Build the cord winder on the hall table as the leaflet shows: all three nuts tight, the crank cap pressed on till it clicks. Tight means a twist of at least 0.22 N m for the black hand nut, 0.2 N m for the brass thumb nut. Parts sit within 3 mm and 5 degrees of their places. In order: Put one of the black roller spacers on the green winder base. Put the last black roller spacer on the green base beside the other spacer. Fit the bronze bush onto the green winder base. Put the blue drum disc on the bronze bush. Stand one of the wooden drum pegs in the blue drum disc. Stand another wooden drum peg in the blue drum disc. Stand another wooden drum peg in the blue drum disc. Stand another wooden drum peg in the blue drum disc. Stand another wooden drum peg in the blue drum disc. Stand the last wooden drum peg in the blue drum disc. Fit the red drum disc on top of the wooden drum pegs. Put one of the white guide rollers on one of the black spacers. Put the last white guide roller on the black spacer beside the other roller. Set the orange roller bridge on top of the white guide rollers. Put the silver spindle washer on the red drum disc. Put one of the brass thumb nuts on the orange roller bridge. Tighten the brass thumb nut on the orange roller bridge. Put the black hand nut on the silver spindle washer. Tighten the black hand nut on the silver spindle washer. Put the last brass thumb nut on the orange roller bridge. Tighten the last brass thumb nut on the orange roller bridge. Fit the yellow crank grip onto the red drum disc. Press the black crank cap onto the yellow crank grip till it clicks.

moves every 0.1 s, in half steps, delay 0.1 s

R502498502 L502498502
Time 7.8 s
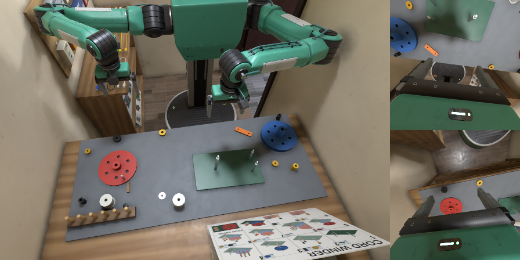C557 R426657394500600500599500513110e356617454 L525656368500600499401500487110e607615410

R506500492 L494498498
R514504476498500502500 L484498492
R526510456 L470500484
R537514438 L456500478
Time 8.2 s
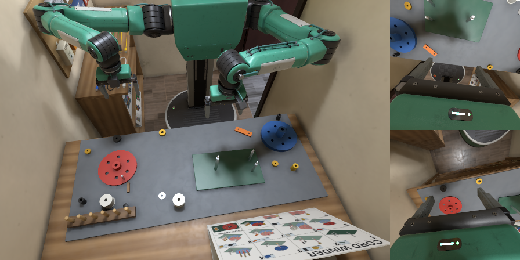C557 R428659389499600499599501513110e359613449 L522656366500600500401500487110e603616409

R541516428e543454434 L454498476
R543518426e547458434 L464498482
R545516426e551466433 L480498492
R545516426e553476433 L494498498
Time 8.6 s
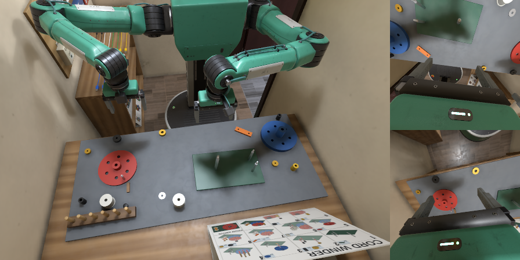C557 R437663373499600500599501513110e369605435 L514656361500600500401500487110e594616406

R543516426498498498500e555482433
R543516426e557486435
R543516424
R545516424
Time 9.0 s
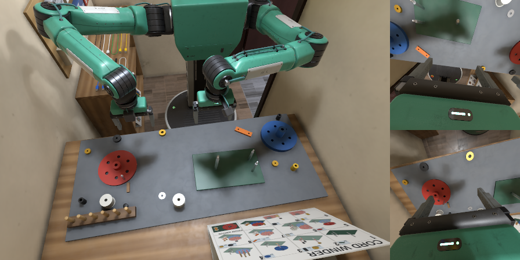C557 R446667357500600500599500514110e380601422 L513656361500600500401500487110e594615406

R543516424
R543516424
R539514434e565504447
R530510450
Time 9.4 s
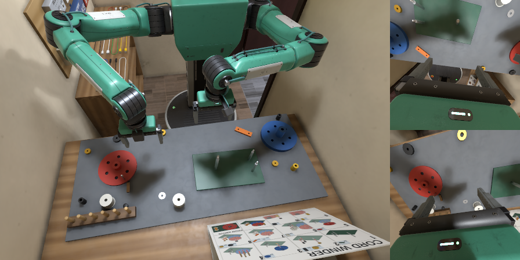C557 R454671341500600500599500514110e393602410 L513656361500600500401500487110e594615406

R516504472
R508500490
hold
hold
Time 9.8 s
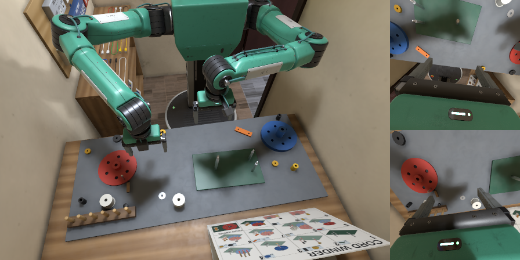C557 R456672337500600500599500514110e397602408 L513656361500600500401500487110e594615406

hold
hold
hold
R502494504 L504496504
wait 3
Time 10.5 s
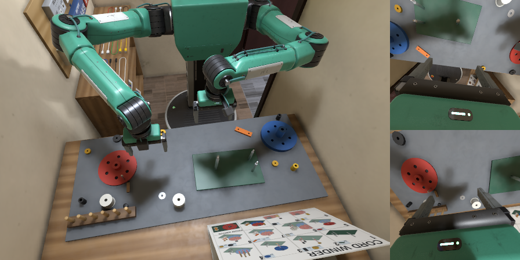C557 R457671337500600499599500514110e397602408 L514656361500600500401500487110e594615407

hold
R502494502 L502494502
R502486502e506490494 L502486504e498488500
R502476504e506480494 L502478504e498478500
R502468504e506472494 L502470504e498472498
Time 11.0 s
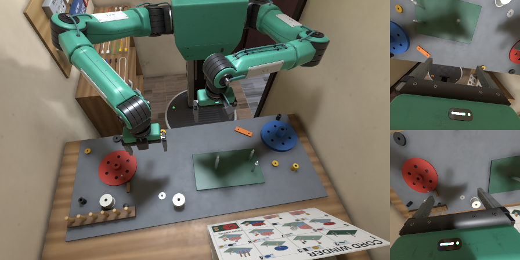C557 R457669337500600499599500514110e397600408 L514653361500600500401500487110e595612407

R502464504e506468494 L502464502e498470498
R502456502e506462494 L502456502e496462498
R502450502e506460496 L502452502e496458500
R500446502e506458496 L502446502e496456500
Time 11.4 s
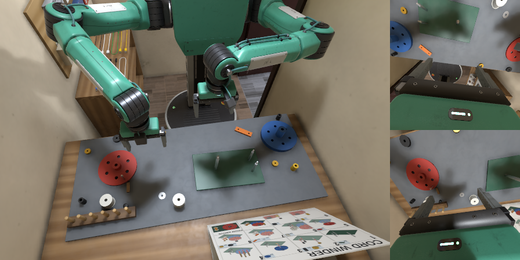C557 R457660337500600499599500514110e397591408 L514645361500600500401500487110e594604407

R500448502e506458496 L502448502e496458500
R502454502e506462494 L502454504e496460498
R502458504e506464494 L502458504e496462498
R502460504e506464494 L502460502e498464498
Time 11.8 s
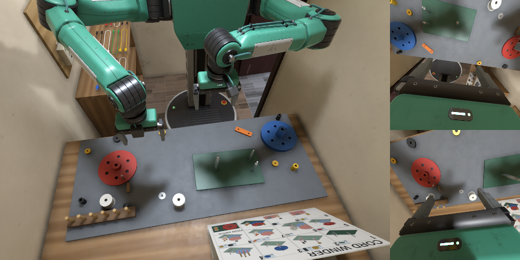C557 R457650337500600499599500514110e397582408 L514635361500600500401500487110e594595407

R502458502e506462494 L502460502e496464498
R502454502e506462494 L502456504e496462498
R502456502e506462494 L502456504e496460498
R502456504e506462494 L502456502e496460498
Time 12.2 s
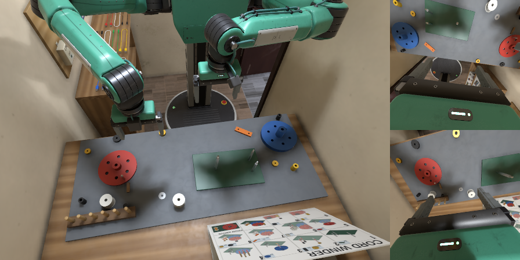C557 R457642337500600499599500514110e397574408 L514626361500600500401500487110e594586407

R502456504e506460494 L502458502e496462498
R502454502e506458494 L502454502e496460498
R502452502e506458494 L502452504e496458498
R502454504e506458494 L502454504e496458498
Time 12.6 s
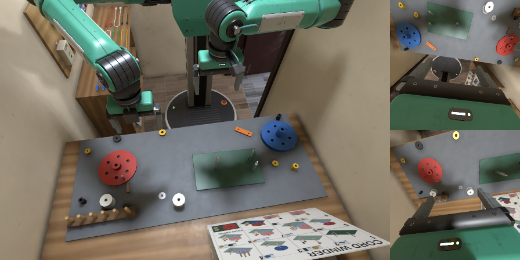C557 R457632337500600499599500514110e397564408 L514617361500600500401500487110e594577407

R500454504e506460494 L502454504e496458498
R500454502e506460494 L502456502e496458498
R502452502e506460494 L502454502e496458498
R502452504e508458494 L502454502e496458498
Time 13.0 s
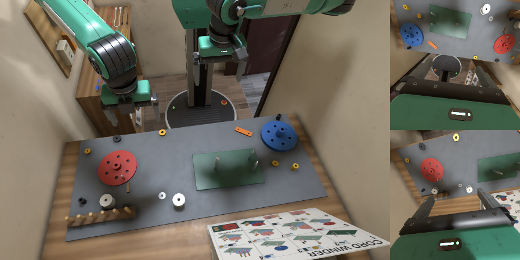C557 R457623337500600499599500514110e396555408 L514608361500600500401500487110e594567407

R502454504e508460494 L502454504e496460498
R502460504e508464494 L502460504e496464498
R502460502e508466494 L502460502e496466498
R502462502e506468494 L502462502e496466498
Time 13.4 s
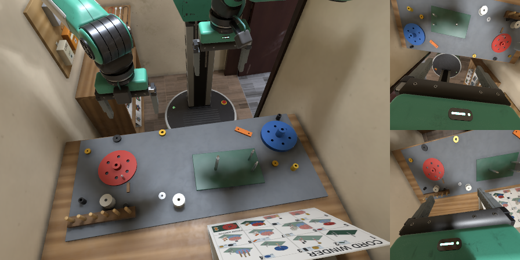C557 R456615337500600499599500514110e397546408 L514599361500600500401500487110e594559407

R502458502e506464494 L502458504e496464498
R502456504e506462494 L502458504e498462498
R502454504e506460494 L502456504e496460498
R502454504e506460494 L502456504e496460498
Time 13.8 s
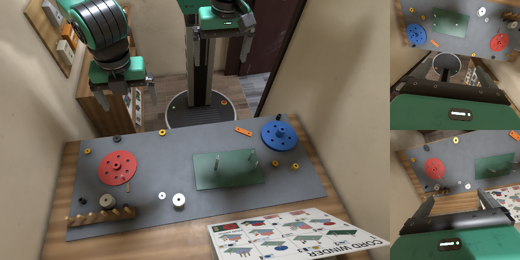C557 R457606337500600499599500514110e396538408 L514590361500600500401500487110e594550407

R502454504e508460494 L502454502e496460498
R502458502e508462494 L502458502e496462498
R502458502e508464492 L502458504e496462498
R502458502e506464492 L504458504e498462498
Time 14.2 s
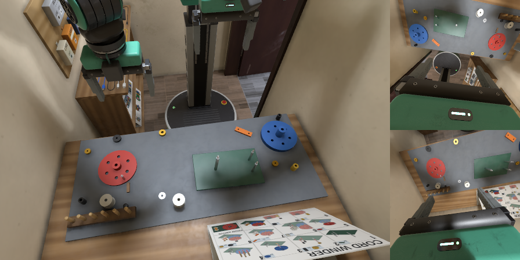C557 R457597337500600500599500514110e397529408 L514582361500600500401500487110e594542407

R502460504e506462492 L504460502e498462498
R502468504e508464492 L502468504e498466498
R502476504e508476492 L502478504e496478498
R502484502e508488494 L502484502e496488498
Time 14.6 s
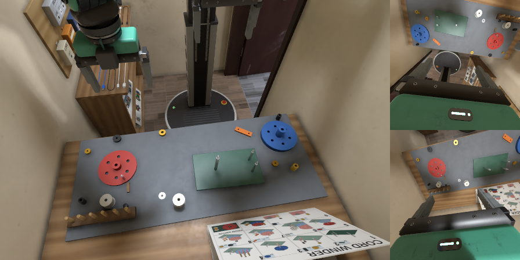C557 R457590337500600499599500514110e397521408 L514575361500600500401500487110e595534407

R502492502e506498494
hold
hold
hold
B503498501
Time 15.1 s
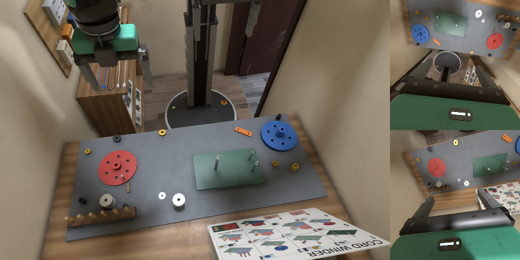C557 R457590337500600499599500514110e397520408 L514574361500600500401500487110e595533407

B510493505
B521486510
R500502496 B532479514
R498506492502500500500 B539475517
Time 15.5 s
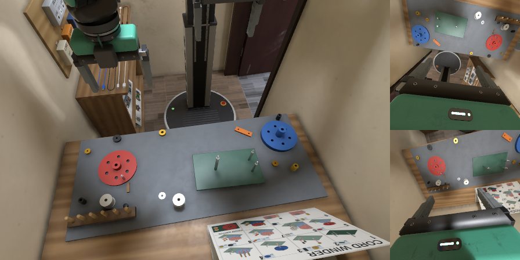C557 R457589331500600499599500516110e395521396 L514573356500600499401500485110e593533400

R496504494 B544472519
R500496504 B546470521
B543472520
B538475518
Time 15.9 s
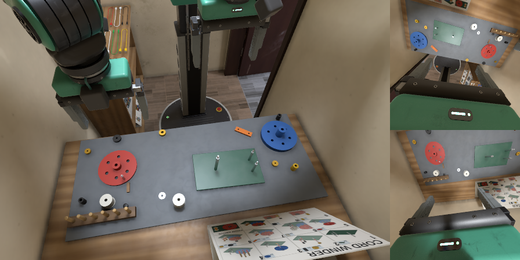C557 R458591306500600500598500522110e393520370 L513575334500600500402500480110e590533385

B531480514
B521486509
B510494504
hold
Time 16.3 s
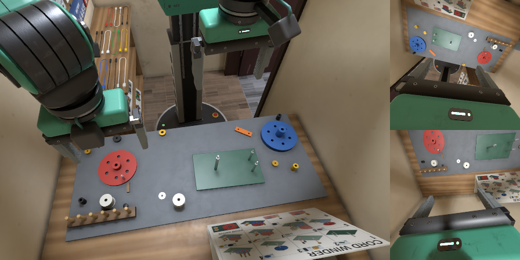C557 R460590292500600500597500525110e392520356 L514575322500600500403500476110e590533378

hold
hold
hold
hold
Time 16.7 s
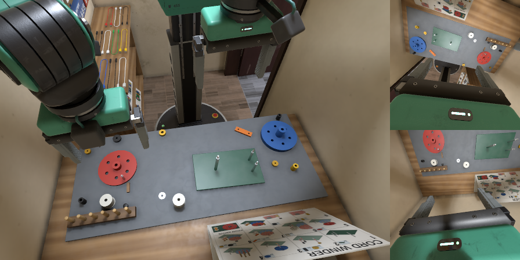C557 R460589294500600499597500525110e392520356 L514574324500600499403500476110e589533377

hold
hold
hold
R503496506 L503496506
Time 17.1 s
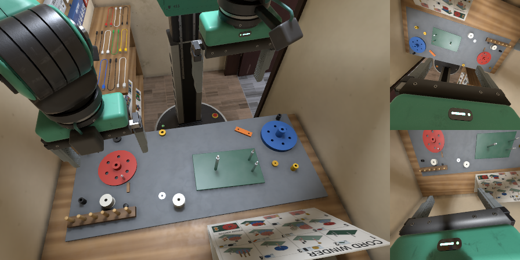C557 R460590293500600500597500525110e392520356 L514574323500600500403500476110e589533377

L501500504
L500504502
L496510503
L493514505500502502500e497528494
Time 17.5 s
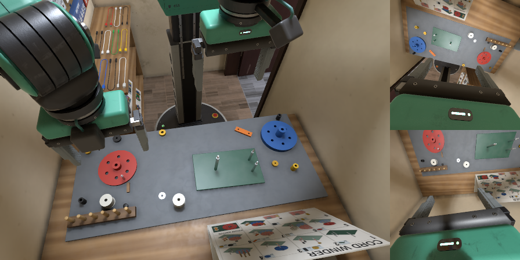C557 R460590293500600500597500525110e392520356 L514575323500600500403500476110e589534377

L493520509501502504500e497538492
L493524511501502506500e499542492
R501496504 L488528513499502506500e501544494
L486532512499502506500e499552494
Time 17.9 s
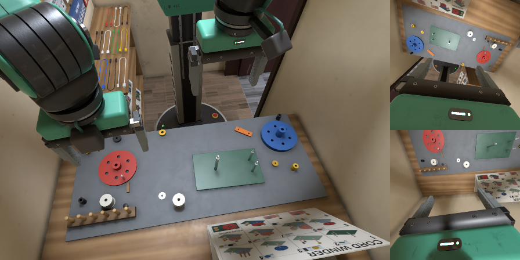C557 R460590293500600500597500525110e392520356 L511580324497600500403497478110e589542376

L484536512501502506500e495562493
L482540514501502508500e495572493
L480544516499502510500e494580497
L482544516499500512500e498578502
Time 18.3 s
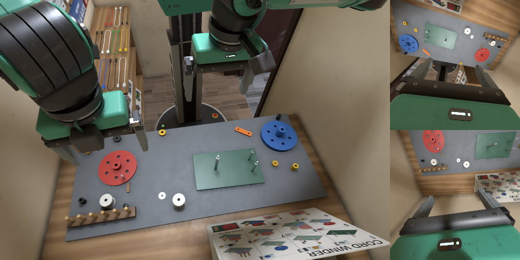C557 R460590293500600500597500525110e392520356 L508588326492600501403492479110e589556375

L482544518499498512500e495584505
L484546518498496514500e493592509
L484546518498496514500e492596515
L488548519500494514500e491600521
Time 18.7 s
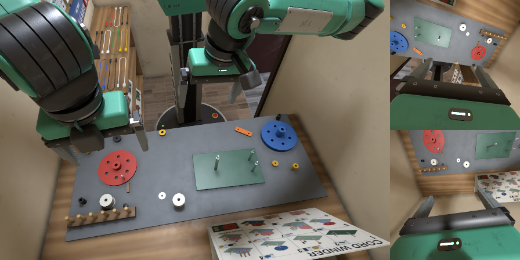C557 R460590293500600500597500525110e392520356 L504598329482598500404483477110e589575377

L490548519500490516500e491602527
L496548518498486516500e490604535
L502548516498484516500e489604543
L506550517500482516500e486606551
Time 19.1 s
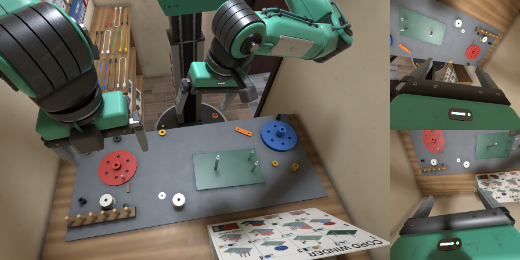C557 R460590293500600500597500525110e392520356 L502609332472596497409472470110e587597385

L512550516500478516500e483604556
L518552516500476514500e482600564
L526554517502472514500e483594570
L534558520502470512500e482590576
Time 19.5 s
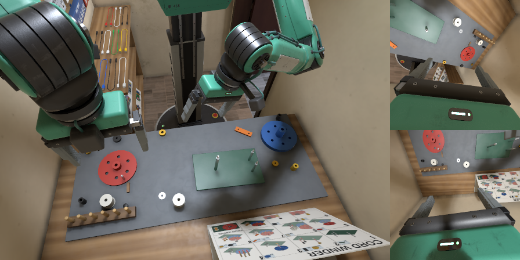C557 R460590293500600500597500525110e392520356 L505620335461592492419462456110e583619398

L544562522503468510500e480586582
L551566524505464507500e477582588
L557568529507462505500e475574592
L562572536508462503500e476566596
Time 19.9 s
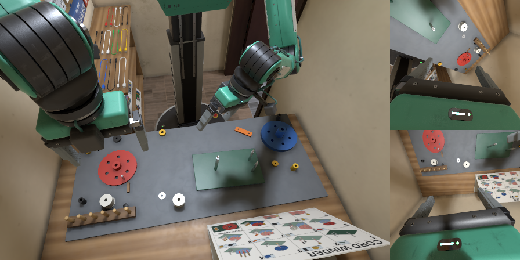C557 R460590293500600500597500525110e392521356 L514634339458589485436459436110e579636417

L567574543510462501500e476558598
L574576550510462499500e476552600
L578574554513462496500e476542600
L581576562513460494500e476536600
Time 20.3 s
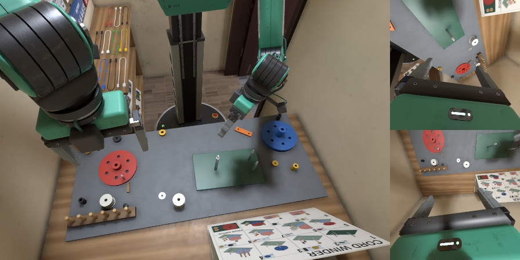C557 R460590293500600500597500525110e392521356 L529650348461590480457463418110e574648439

L580574570513462492500e476528598
L579570576515464490500e476522594
L579564580515464490500e477514590
L576560584516466488500e479510586
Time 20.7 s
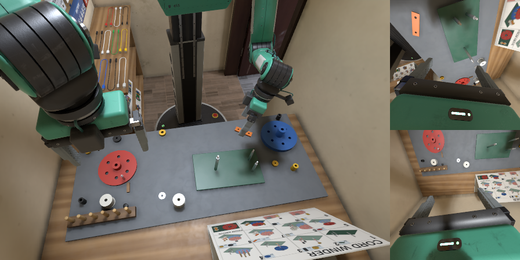C557 R460590293500600500597500525110e392520356 L546666363472594481480475405110e569653461

L572554586516470488500e480506580
L568548585516472488500e483502574
L562542584514474486500e483498568
L557534580514478486500e484496561
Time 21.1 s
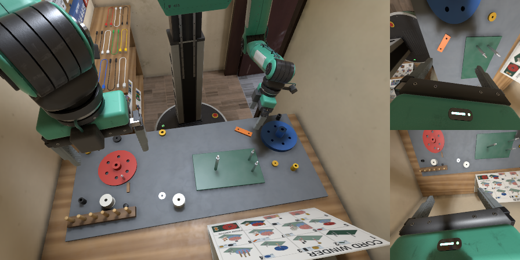C557 R460590293500600500597500525110e393521356 L561677381484598487500487401110e565654479

L553528577514480488500e487494555
L546522570511482489500e488492549
L541518563511484489500e491492543
L536514555509486489500e492492533
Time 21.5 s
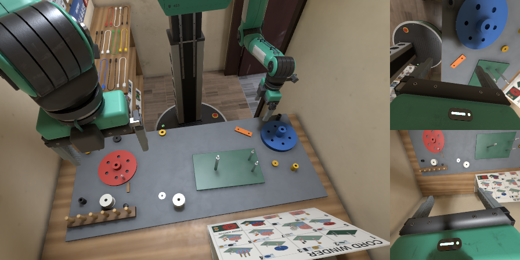C557 R460590293500600500597500525110e393521356 L572683397494600494514495401110e562652491

L527510546507490491500e495494526
L520508537507492495500e496496520
L515504526504496497500e497498512
L508502515502498498500
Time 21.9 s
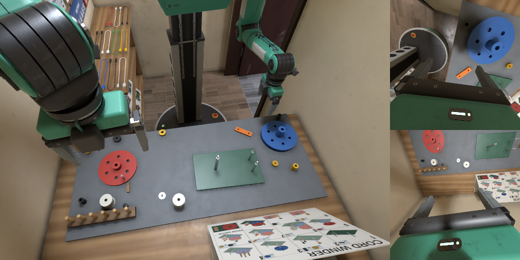C557 R460590293500600500597500525110e393521356 L577685405499600500521500402110e561651496

L503500506
hold
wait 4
L498500502
hold
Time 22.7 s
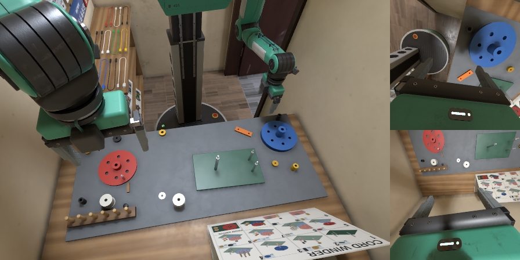C557 R460590293500600500597500525110e393521356 L578686406500600500522500402110e560651496

hold
R500500504500502500460 L504500502500498500460
R491512505500506500460 L516508500500494500460
R479530505500514500460 L532520498500490500460
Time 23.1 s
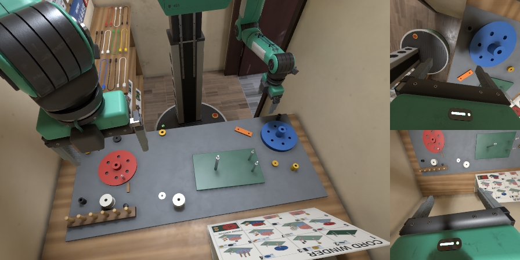C557 R460590293500600500597500524095e392521356 L578686406500600500523500403089e560651496

R465552508500522500460 L555536497500484500460
R452570510500530500472 L571548497498478500472
R444582513500536500500 L575550495498474498500
R440584513500538500500e459552509 L567544496500476498500e516504482
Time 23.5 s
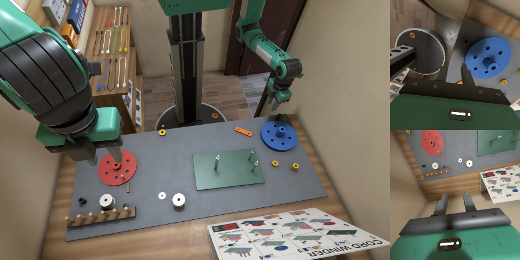C557 R451603294500600500600500506038e385527358 L590694405500600500535500406032e562651493

R440586513500540500500 L553534498500482500500
R440588513500540500500 L538524499498488500500
R440586513498538500500e464556514 L520512500
R438588512498540500500e466558514
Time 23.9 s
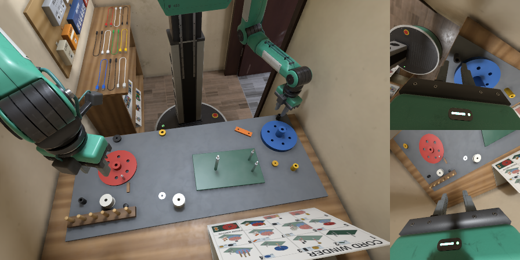C557 R439622296500600500597500477038e377538360 L600701404500600500546500411032e564652491

R438588512500540500500 L502498502
R440588513500540500500
R440588513500538500500
R442586513498538500500e478554513
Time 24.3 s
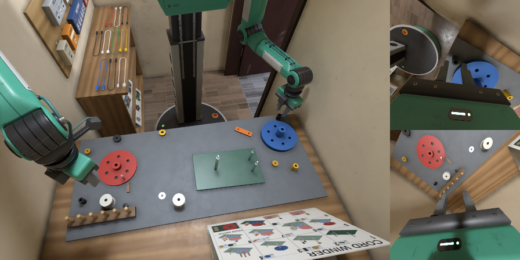C557 R426641298500600500586500450038e371548363 L600701404500600499546499411032e564652491

R440588513498540500500
R440588513500540500500
R440588513500538500500
R442586513500538502500
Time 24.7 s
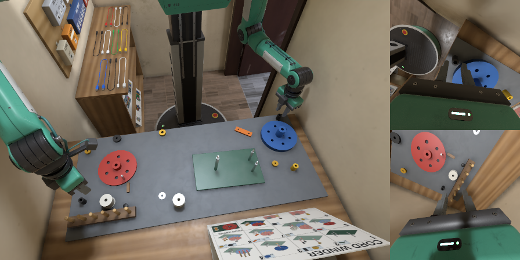C557 R413660300500600501568500427038e368558366 L600701404500600499546499411032e564651491

R442584511498538502500
R442586513498540500500e506540497
R440588513498540500500e508538499
R442586511500538500500
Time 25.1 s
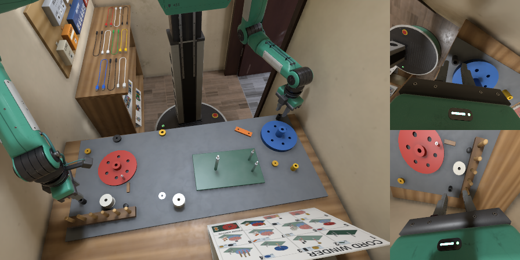C557 R400680302500600500544500410038e369566366 L600701404500600499546499411032e564652491

R454580510500530500500
R469574508498520500500
R483560506498510502500
R496542503
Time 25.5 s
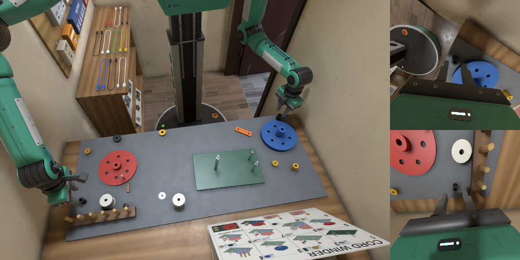C557 R391697303501600500526500403038e373576365 L600701404500600499546499411032e564652491

R502520502
hold
hold
R502496502500502500500
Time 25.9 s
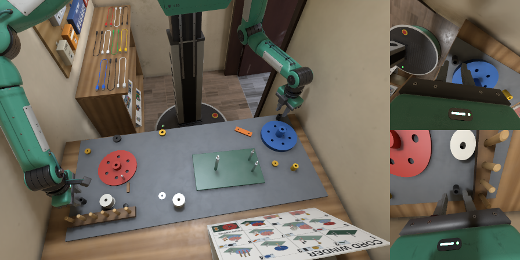C557 R391702303500600500526500403038e374579365 L600701404500600499546499411032e564652491

hold
R502498502
R502506500
R502514498
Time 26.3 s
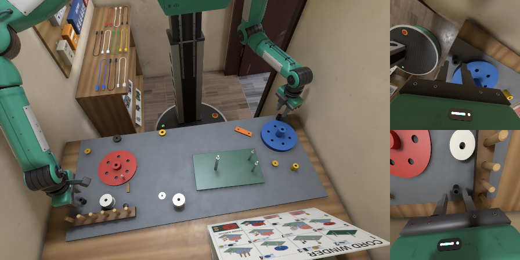C557 R391702303500600500525500403038e374579365 L600701404500600499546499411032e564652491

R504522499498500498500
R502524498
R502520500
R502514500
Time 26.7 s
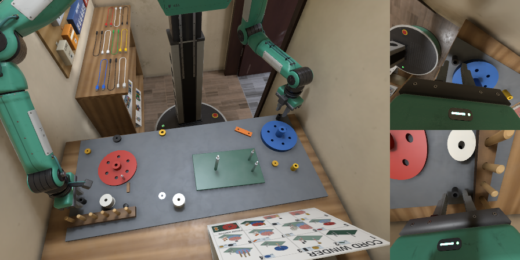C557 R391707303501600500525500403038e377584364 L600701404500600499546499411032e564652491

R500506502
hold
hold
R502498502500500500462
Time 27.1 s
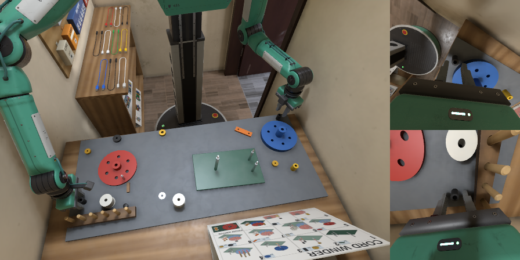C557 R391709302501600500525499403038e378585364 L600701404500600499546499411032e564652491

hold
hold
hold
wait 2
R506478503
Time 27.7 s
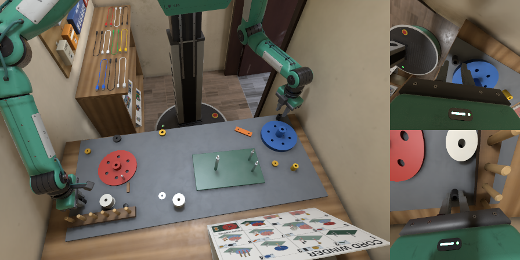C557 R391709302501600500525500403018e378585364 L600701404500600499546499411032e564652491

R515462506
R537450513
R562448520e493456489
R582452524e497462492
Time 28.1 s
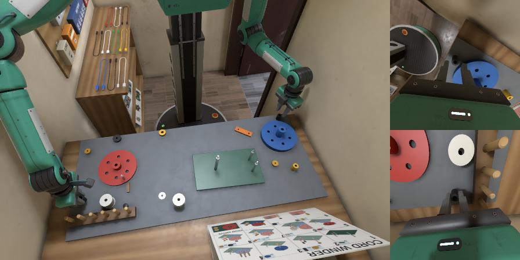C557 R396701304501600499525499403018e375577364 L600701404500600499546499411032e564652491

R597456528e501478492
R603464531
R607470531
R609474532
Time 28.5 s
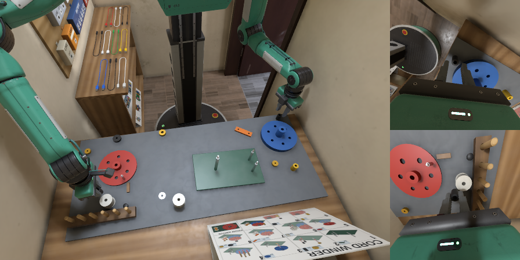C557 R416693310501600500525499403018e376572361 L600701404500600499546499411032e564652491

R607476531
R607476529e544494469
R605476529e548492468
R607476531e550494468
